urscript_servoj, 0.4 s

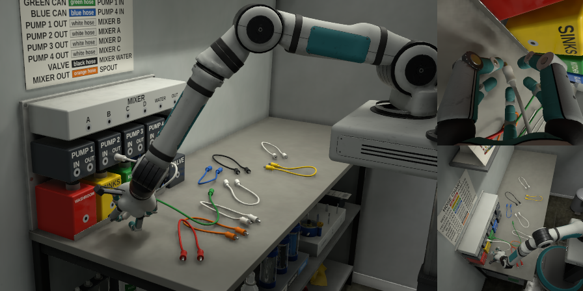R joints -32 71 79 99 -42 28, 697 210 58, 58 -41 -70, -35 -91 23, 46, tips 0 -31 147, 30 -9 147, 19 25 146, -19 25 146, -30 -9 146. Torso joints 878. Base. Camera -115 1213 641, 46 -84 -29, -87 -49 3
servoj([-0.5654, 1.2477, 1.3816, 1.7285, -0.7246, 0.4900])
rq_move(181)
set_thumb([0.000, -0.031, 0.147])
set_index([0.030, -0.009, 0.147])
set_middle([0.019, 0.025, 0.146])
set_ring([-0.019, 0.025, 0.146])
set_little([-0.030, -0.009, 0.146])
set_torso([0.878])
set_base([0.000, 0.000, 0.0000])

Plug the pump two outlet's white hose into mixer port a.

servoj([-0.5662, 1.2478, 1.3818, 1.7281, -0.7249, 0.4913])
rq_move(201)
set_thumb([0.000, -0.024, 0.145])
set_index([0.022, -0.007, 0.144])
set_middle([0.013, 0.019, 0.144])
set_ring([-0.014, 0.018, 0.144])
set_little([-0.022, -0.007, 0.144])
set_base([0.000, 0.000, -0.0002])
